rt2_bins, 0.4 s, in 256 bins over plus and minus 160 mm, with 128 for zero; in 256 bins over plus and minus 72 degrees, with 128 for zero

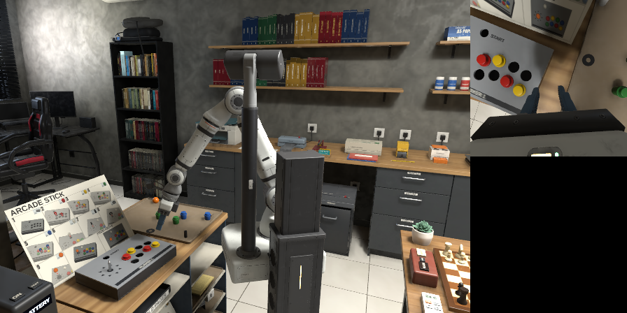R 144 465 902, 6 34 -94, 98 -18 0, 38. Base. Camera -1149 393 1533, 95 -17 -27, -18 -98 0

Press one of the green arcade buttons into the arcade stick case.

0 201 107 122 128 128 108 167 128 128 128
